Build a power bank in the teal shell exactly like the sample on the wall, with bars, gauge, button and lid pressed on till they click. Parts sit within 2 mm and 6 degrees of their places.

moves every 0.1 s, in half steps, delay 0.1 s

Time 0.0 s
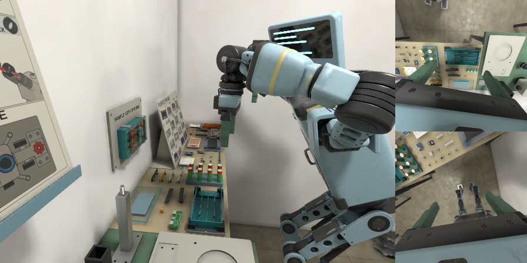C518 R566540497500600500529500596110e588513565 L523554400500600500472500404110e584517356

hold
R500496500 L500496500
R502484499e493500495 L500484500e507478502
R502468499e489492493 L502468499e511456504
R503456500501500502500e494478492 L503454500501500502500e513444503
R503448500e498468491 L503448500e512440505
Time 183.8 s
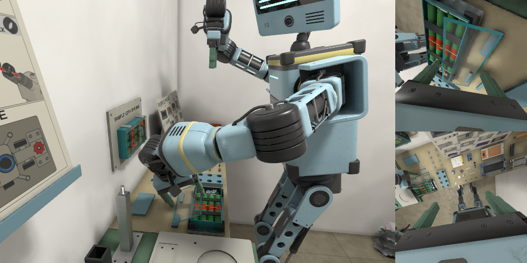C518 R516506482500600500514500599110e535487548 L496608400539587531409541499096e539532351

hold
L500500500
L500500500500500500460
L500500500500500500460
L500500500500500500460
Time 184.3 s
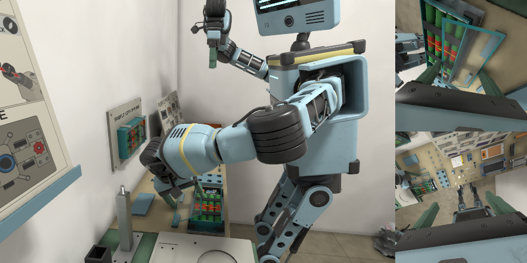C518 R516506482500600500514500599110e535487548 L496609400539587531409541499089e539532351

L500500500500500500490
L500500500500500500490
L500500500500500500490
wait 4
L503486500501500502500
L510472500501502507500
L527466496502504522500
L546468493505508535500
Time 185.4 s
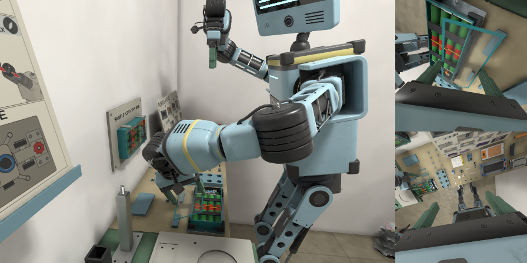C518 R516506482500600500514500599110e535487548 L498605400535589531407537500089e541531349

L558476491507508543500
L555486494507508543500
L540498498507506531500
L523504499504504517500
L510506500
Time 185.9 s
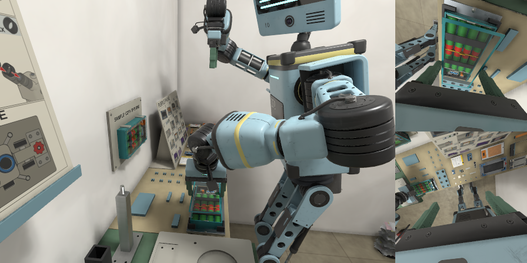C518 R516506482500600500514500599110e535487548 L510601398505594534400503508089e564525335

L504504499501502502500
L503502500501500502500
hold
hold
hold
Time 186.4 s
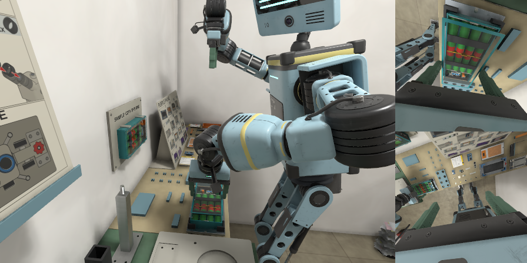C518 R516506482500600500514500599110e535487548 L511601398503594534400500508089e566524334

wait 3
L499508498
L497516500
L497520500
L499518498
L500512497
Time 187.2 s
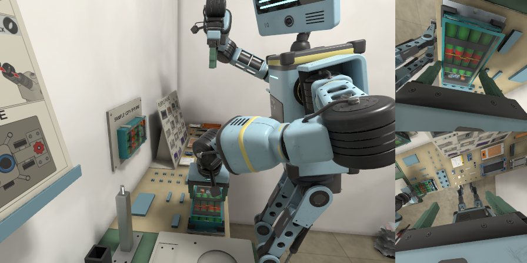C518 R516506482500600500514500599110e535487548 L511605398503594534400500508089e565525334

L500506500
L500504500
L497504500
hold
hold
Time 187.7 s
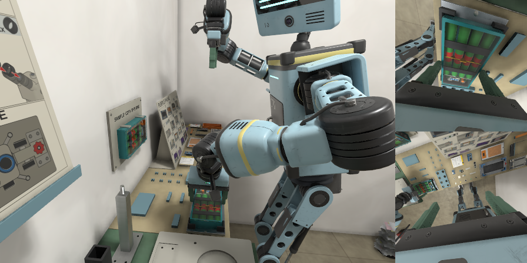C518 R516506482500600500514500599110e535487548 L511606398503594534400500508089e565526334

hold
L498502501500500500510
L498502501500500500507
hold
hold
hold
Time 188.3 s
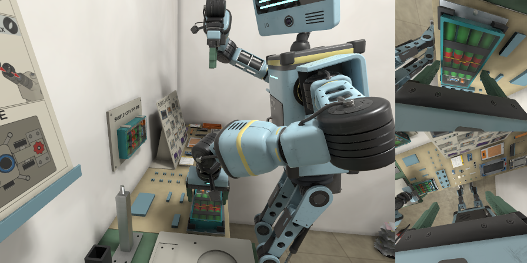C518 R516506482500600500514500599110e535487548 L511607398503594534400500508096e565526334

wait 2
L502494499
L500488500498500501466
L500490503496500501500
L501498507493500501500
L500502510491500502500
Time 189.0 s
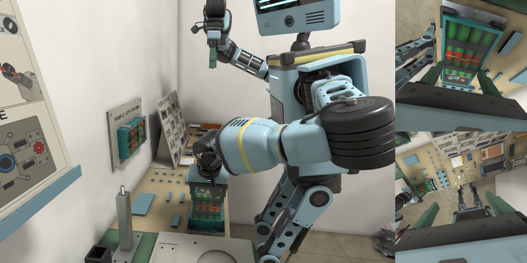C518 R516506482500600500514500599110e535487548 L511605398503595531400500508066e564525334

L500502510491502502500
L501502507494502499500
L503504503
L500504500
L500504500
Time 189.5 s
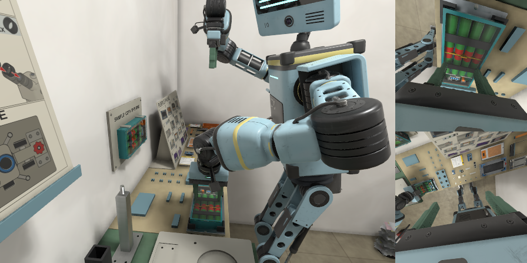C518 R516506482500600500514500599110e535487548 L511606400503596527400500509062e562526335

hold
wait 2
L500508500e496494501
L500512500
L500516500
L500520500
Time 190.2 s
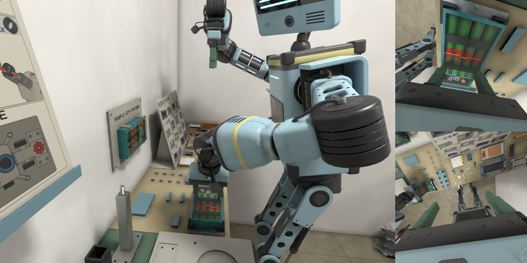C518 R516506483500600500514500599110e535487548 L511606400502596527400500509062e562525336

hold
hold
L500512500
L500504500
L500502500
hold
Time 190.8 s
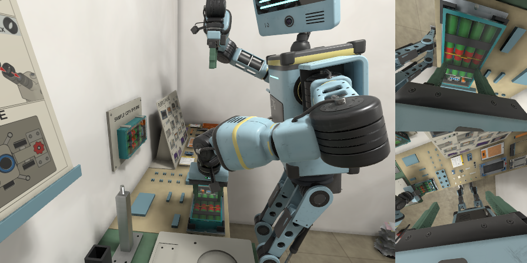C518 R516506483500600500515500599110e535487548 L511606400503596527400500509062e562525335

hold
hold
hold
L500500500
L500498500500500500535
hold
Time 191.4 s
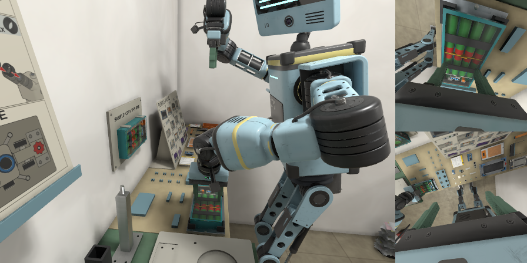C518 R516506482500600500514500599110e535487548 L511606400503596527400500509062e562525335

L500498500
hold
hold
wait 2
L500504500
L500508500
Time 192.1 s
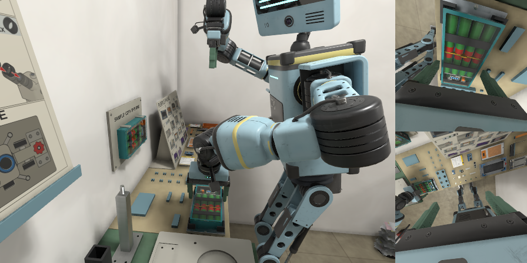C518 R516506482500600500514500599110e535487548 L511606400503596527400500509097e562525335

hold
hold
L500500500500500500488
hold
hold
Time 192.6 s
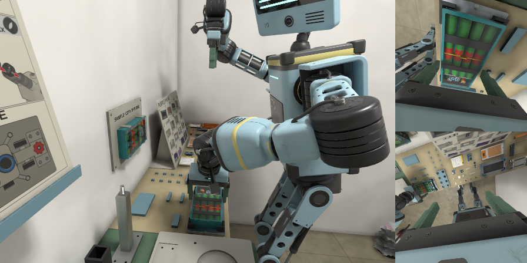C518 R516506482500600500514500599110e535487548 L511606400503596527400501509090e562525336

hold
hold
L497500500498500501494
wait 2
L497498500501500502500
hold
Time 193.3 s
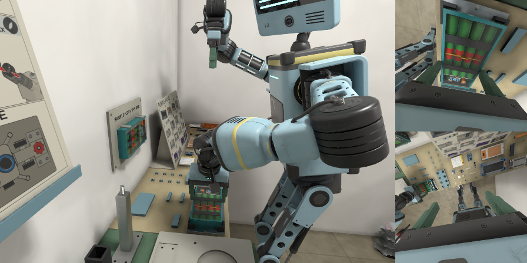C518 R516506482500600500514500599110e535487548 L511607400503596526400501509089e561526336

L497496500
hold
hold
L497498500
L497500500500500500510
L497500500500500500508
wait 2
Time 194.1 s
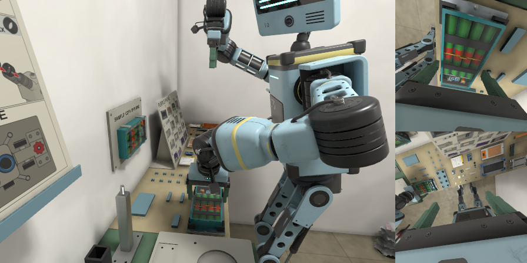C518 R516506482500600500514500599110e535487548 L511606400503596527400501509098e561526336

hold
hold
L503482497
L505462493
L513438481
L522418467
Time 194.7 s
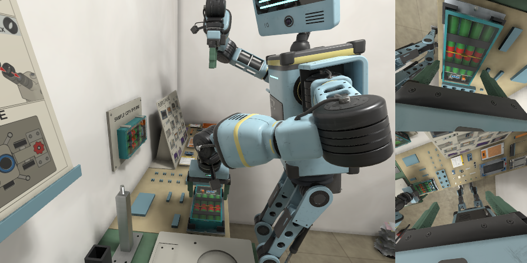C518 R516506482500600500514500599110e535487548 L512602399503596527400501509097e563524335

L530414455
L532422451
L527440460500502500500
L518462472
L510482487
